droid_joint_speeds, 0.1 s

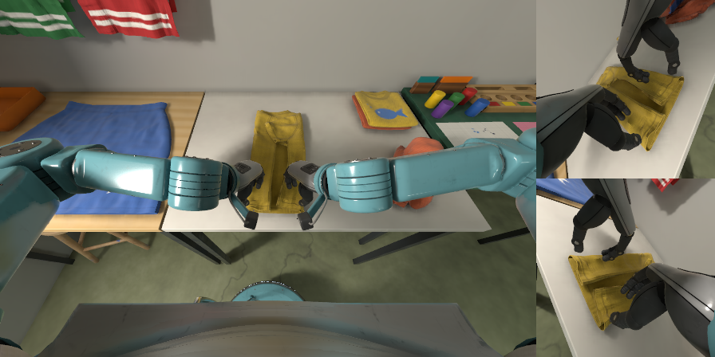R joints 87 40 -93 141 36 -82 79, 400 -74 833, 1 0 -100, 91 42 1, 40, tips 15 20 124, 21 74 125, 4 74 125. L joints 81 32 -87 137 35 -89 76, 400 43 834, 0 0 -100, -91 42 0, 40, tips 15 -20 125, 21 -74 125, 4 -74 125. Torso joints 204. Base. Head 0 57. Camera 181 0 1243, 54 0 -84, 0 -100 0

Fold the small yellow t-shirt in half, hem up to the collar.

[0.00, -0.01, 0.00, 0.00, 0.00, -0.01, 0.01, 0.59, 0.000, 0.000, 0.000, 0.000, 0.000, 0.000, 0.000, 0.000, 0.000, 0.00, 0.00, 0.00, 0.01, 0.00, 0.00, 0.00, 0.58, 0.000, 0.000, 0.000, 0.000, 0.000, 0.000, 0.000, 0.000, 0.000, 0.000, -0.014, 0.000, 0.00, 0.00, 0.00]
